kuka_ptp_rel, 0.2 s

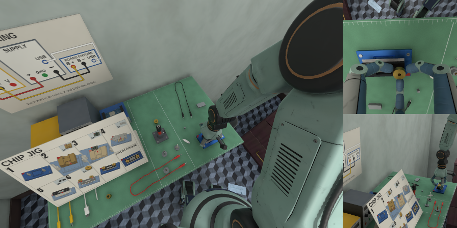R joints -13 24 137 -8 12 -72, 299 73 38, 0 0 -100, -5 100 0, 31, tips 0 -24 133, 20 12 132, -20 12 133. Torso joints 277. Base. Camera 38 219 709, 49 7 -87, 13 -99 0

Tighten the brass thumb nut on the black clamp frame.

PTP_REL {A1 -0.07, A2 -0.02, A3 0.06, A4 -0.28, A5 -0.01, A6 -25.03}
